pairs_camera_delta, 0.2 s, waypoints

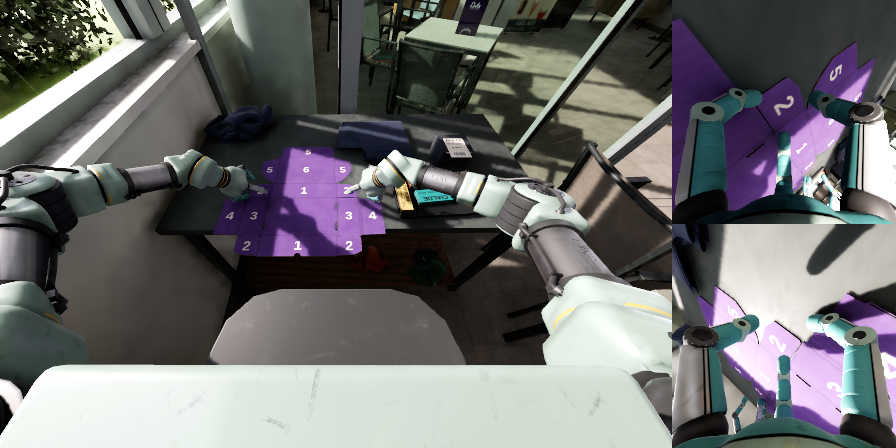R 92 -125 788, -25 5 97, -23 97 -11, 61, tips 0 -40 146, 33 18 146, -34 19 146. L -290 -125 788, 24 4 97, -23 -97 10, 62, tips 0 40 147, 34 -17 146, -34 -20 147. Base. Camera 1403, 0 -58 -82

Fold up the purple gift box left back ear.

R: position x=+16 y=+16 z=-10 rotation rx=-0.3 ry=+0.0 rz=+0.0 grip=+3 thumb thumb_x=+0 thumb_y=+0 thumb_z=+0 index index_x=+3 index_y=+4 index_z=+1 middle middle_x=+0 middle_y=+0 middle_z=+0 | L: position x=+16 y=+18 z=-10 rotation rx=-0.4 ry=+0.3 rz=-0.2 grip=+3 index index_x=+2 index_y=-7 index_z=+1 middle middle_x=+0 middle_y=+0 middle_z=+0 | base forward=+0 left=+0 turn_left=+0.0
